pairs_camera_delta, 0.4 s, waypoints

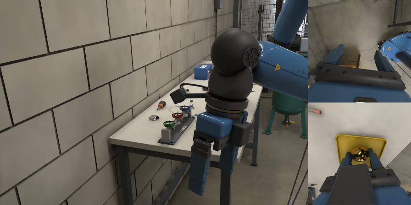R 451 -20 1569, 6 95 32, 99 -11 13, 54. L 107 132 513, -9 95 31, 67 -17 73, 94. Base. Camera 524, -6 -95 -32

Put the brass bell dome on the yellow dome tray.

R: position x=+1 y=+0 z=+0 rotation rx=-0.1 ry=+0.0 rz=+0.0 grip=+12 | L: position x=+0 y=+0 z=+0 | base forward=+0 left=+0 turn_left=+0.0
